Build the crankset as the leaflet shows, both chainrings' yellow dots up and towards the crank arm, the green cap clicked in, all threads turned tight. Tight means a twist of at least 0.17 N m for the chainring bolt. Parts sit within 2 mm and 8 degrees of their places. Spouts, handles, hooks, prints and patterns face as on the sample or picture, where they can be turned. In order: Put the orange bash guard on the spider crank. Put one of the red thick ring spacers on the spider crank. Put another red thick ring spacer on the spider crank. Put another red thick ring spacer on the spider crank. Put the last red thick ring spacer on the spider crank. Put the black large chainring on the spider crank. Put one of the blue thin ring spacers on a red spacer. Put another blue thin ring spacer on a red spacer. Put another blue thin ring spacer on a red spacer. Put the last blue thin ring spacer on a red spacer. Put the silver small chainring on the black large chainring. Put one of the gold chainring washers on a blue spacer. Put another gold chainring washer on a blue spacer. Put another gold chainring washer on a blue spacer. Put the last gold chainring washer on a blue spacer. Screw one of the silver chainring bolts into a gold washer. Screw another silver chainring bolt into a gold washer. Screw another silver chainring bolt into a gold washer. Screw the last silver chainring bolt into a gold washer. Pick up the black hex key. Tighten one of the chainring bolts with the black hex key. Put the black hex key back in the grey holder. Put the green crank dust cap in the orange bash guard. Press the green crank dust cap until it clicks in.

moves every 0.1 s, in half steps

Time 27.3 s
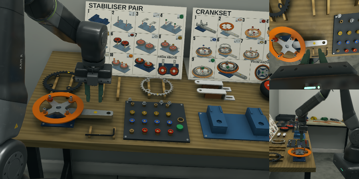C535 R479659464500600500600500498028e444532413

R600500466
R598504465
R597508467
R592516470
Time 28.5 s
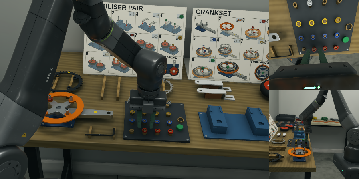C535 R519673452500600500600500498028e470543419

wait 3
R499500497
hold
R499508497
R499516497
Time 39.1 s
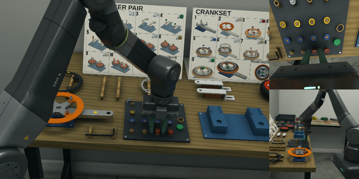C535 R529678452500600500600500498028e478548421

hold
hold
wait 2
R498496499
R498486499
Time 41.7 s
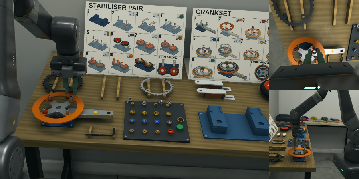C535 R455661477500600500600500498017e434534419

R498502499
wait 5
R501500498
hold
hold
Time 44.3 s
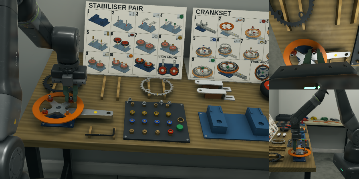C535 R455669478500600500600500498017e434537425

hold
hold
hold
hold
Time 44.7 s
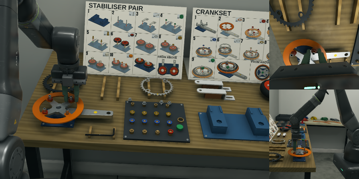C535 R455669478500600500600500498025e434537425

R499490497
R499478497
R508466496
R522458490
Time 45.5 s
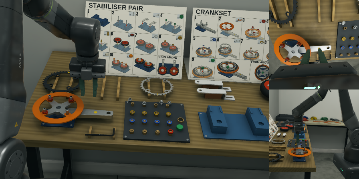C535 R471659473500600500600500498028e441533416

R602498466
R601500468
R601500468
R600500466
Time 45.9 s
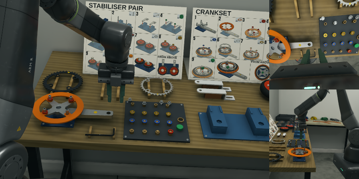C535 R494659466500600500600500498028e451535416

R600500466
R599500468
R599504468
R599506468
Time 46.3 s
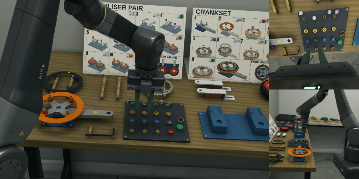C535 R519660458500600500600500498028e463538415

R594514470
R583522471
R569534477
R552546482
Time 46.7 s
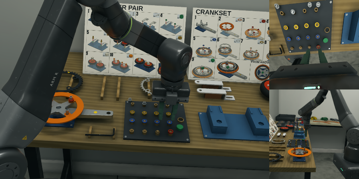C535 R535665453500600500600500498028e476544417

R534546488
R515536494
R501522498
R496508499
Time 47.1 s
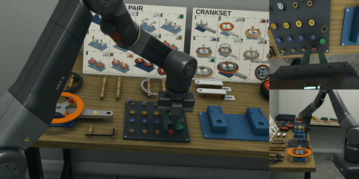C535 R540673451500600500600500498028e482549419

R496502499
R498500499
hold
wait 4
R496498499
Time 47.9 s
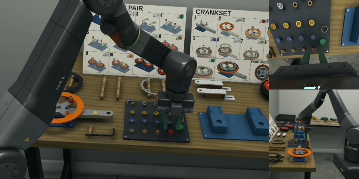C535 R540673451500600500600500498028e482549420

hold
hold
hold
R500506500
R501516498
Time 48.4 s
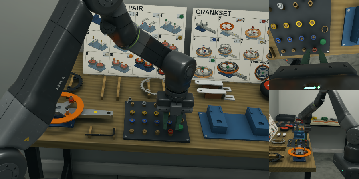C535 R540674451500600500600500498028e482550420

R499520497
R498516499
R498508499
hold
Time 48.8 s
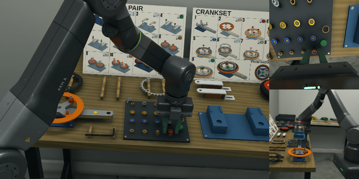C535 R540678451500600500600500498028e483552421

hold
R499500497500500500484
hold
R498498499
hold
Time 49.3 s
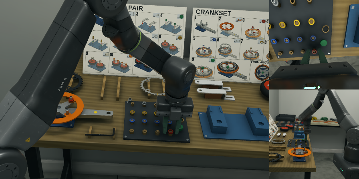C535 R540678451500600500600500498028e484552421

hold
hold
R498492499
R498478499
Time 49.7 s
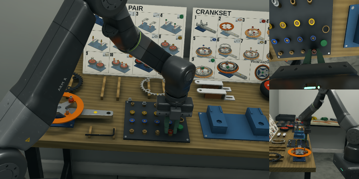C535 R540677451500600500600500498017e483551421

R490458499
R473438499
R448434504
R422444506
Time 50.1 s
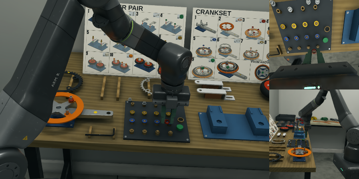C535 R534666452500600500600500498017e475544417

R403458508
R394472507
R392486508
R392492508
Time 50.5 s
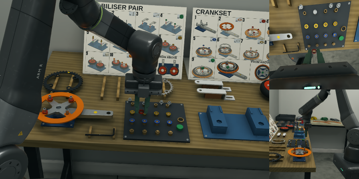C535 R512659454501600500600499498017e460536412

R392496508
R392498508
R392498508
R389498510
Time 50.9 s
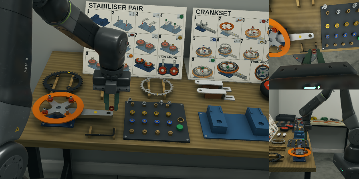C535 R488659456501600500600499498017e447531409

R389500510
R392500508
R399500506
R409502508
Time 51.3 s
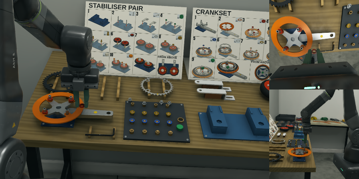C535 R464659458501600500600499498017e437529406

R432508507
R463514503
R487512502
R496506501
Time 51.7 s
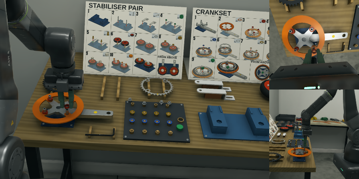C535 R454661459500600500600500498017e433529408

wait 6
R501500498
hold
hold
hold
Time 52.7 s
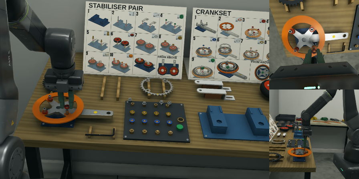C535 R454662459500600500600500498017e433529408

R500506500
R500512500
R500514500
R500512500
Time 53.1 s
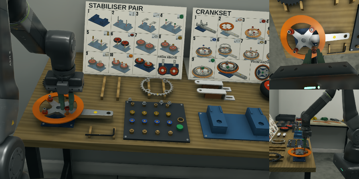C535 R455664459500600500600500498017e433530410

R501514498
R499516497
R501520498
R501518498
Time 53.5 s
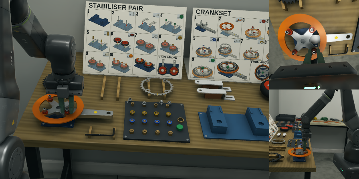C535 R454668459500600500600500498017e434531413

R501510498
hold
hold
R501500498500500500510
R501500498500500500508
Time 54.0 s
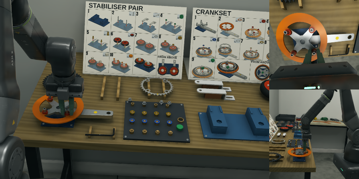C535 R454669459500600500600500498017e434532415

hold
hold
hold
R500498500
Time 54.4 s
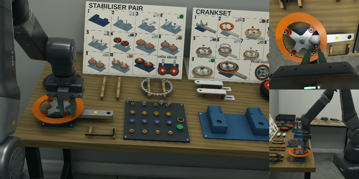C535 R455669459500600500600500498025e434532415

R500492500
R501482498
R499468504
R499458515
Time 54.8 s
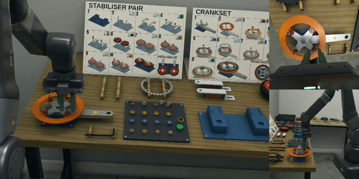C535 R455664460500600500600500498025e434530411

R501460536500500500504
R503472566
R503486587
R503494598
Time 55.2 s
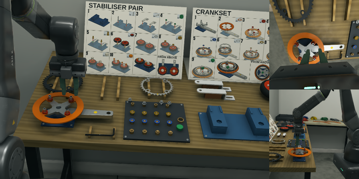C535 R455659476500600500600500498029e433532415

R505498601
R505500601
R503502598
R503506598502498501500
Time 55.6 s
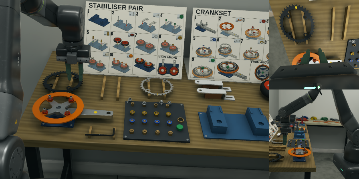C535 R456659499500600500600500498029e434540429

R505514594
R503522585
R503530568
R502542551
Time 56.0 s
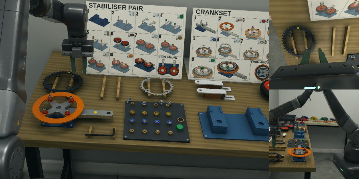C535 R457664515500600500600500499029e435551443

R500544532
R500534513
R500518500
R499508497
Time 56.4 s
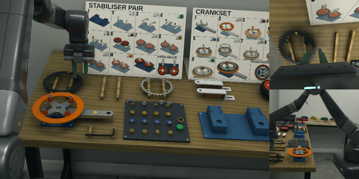C535 R457672520500600500600500499029e436556449

hold
hold
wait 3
R501506498
R501514498
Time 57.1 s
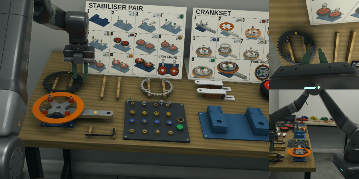C535 R457673520500600500600500499029e436557450

R501520498
R501522498
R501520498
R499516497
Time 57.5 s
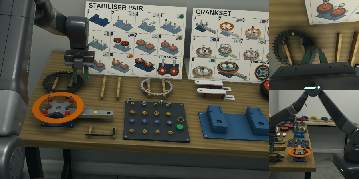C535 R457678520500600500600500499029e436559452

R499508497
hold
R500498500
R500498500500500500471
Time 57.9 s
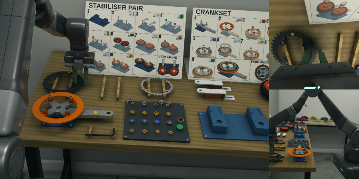C535 R457679520500600500600500499029e436560452

hold
hold
R499498497
hold
hold
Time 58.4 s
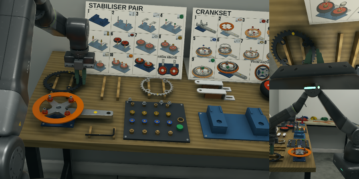C535 R457679520500600500600500499014e436560452

R499492497
R499484497
R499468497
R501454498
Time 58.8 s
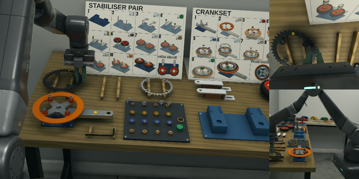C535 R457677519500600500600500499013e436558451

R501442485500506500500
R501434466500516500500
R502440450500526500500
R501458441500532500500
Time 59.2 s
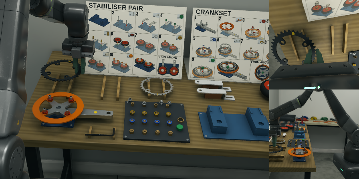C535 R458663513500600501599500487013e435549441

R500474437500532500500
R500482437500532500500
R498486436497534501500
R496492437497534501500
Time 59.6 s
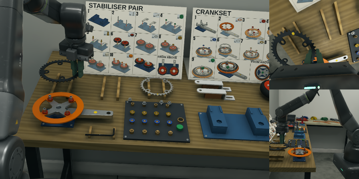C535 R458658500500600500593500463013e435541431

R496494437500534500500
R494496437500534500500
R493498439500534500500
R490500440500532500500
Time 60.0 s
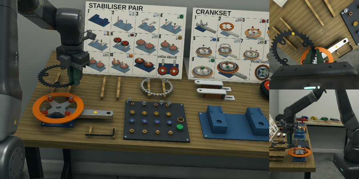C535 R456658486500600500580500439013e434536422

R490498440500532500500
R490498442500534500500
R488498441500534500500
R487498443500534500500
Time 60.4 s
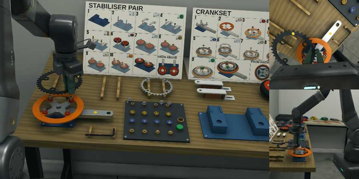C535 R454658473500600500561500421013e433531414

R487498445499534502500
R486500447499532502500
R486500447500532500500
R485500449500534500500
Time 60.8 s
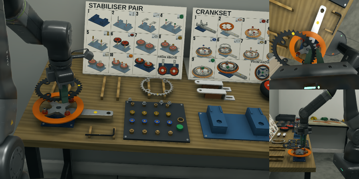C535 R452658463500600500542500409013e432528406

R485502451500532500500
R487504456500530500500
R490508467500524500500
R492512480500514500500
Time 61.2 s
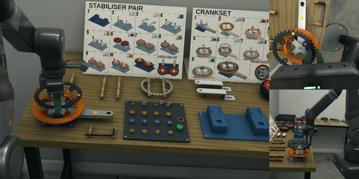C535 R449659452500600500517500402013e431526400

R495512490500506500500
hold
R501502498
hold
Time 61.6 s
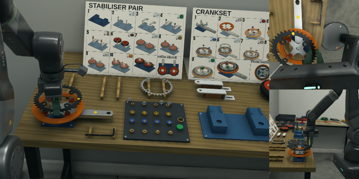C535 R448661451500600500515500401013e430527401

hold
hold
R500506500
R500514500502498501500
R500518500502496501500
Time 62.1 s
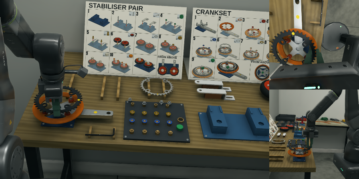C535 R448662451500600500515500401013e430527402

R500516500
R500512500500498500500
R500508500
R498508499
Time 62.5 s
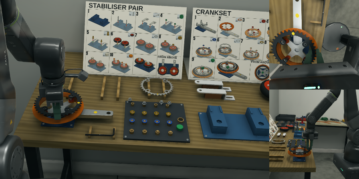C535 R448666451500600500517500401013e431528406

R498508499
R501512498
R501512498
R501508498
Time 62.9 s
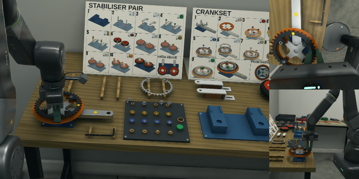C535 R448668451500600501517501401013e431529409

hold
hold
R501500498500500500514
hold
hold
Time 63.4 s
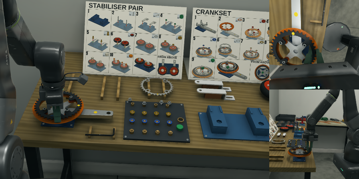C535 R448669451500600501517501402014e431529409

hold
hold
hold
R498492499
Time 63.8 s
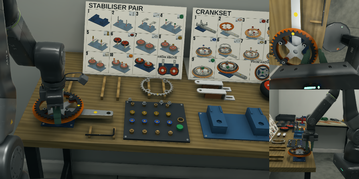C535 R448669451500600501517501401027e431529409

R498480499
R508468501500496500500
R526460504500490500500
R549462510500482500500
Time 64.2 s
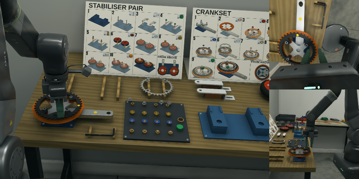C535 R452661452500600501523501403027e432527403

R573476516498472499500
R589488519498466499500
R594496521500464500500
R595498519501464498500
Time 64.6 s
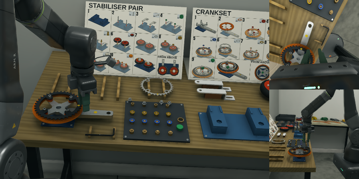C535 R469659456499600500544501410027e439529406

R595500519501464498500
R595502519501464498500
R594508521501464498500
R589514519501464498500
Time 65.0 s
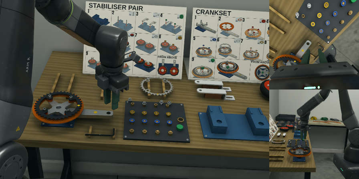C535 R490660460499600500567501425027e450533413

R583522517499466497500
R571534513499472497500
R553548511500480500500
R534548507500486500500
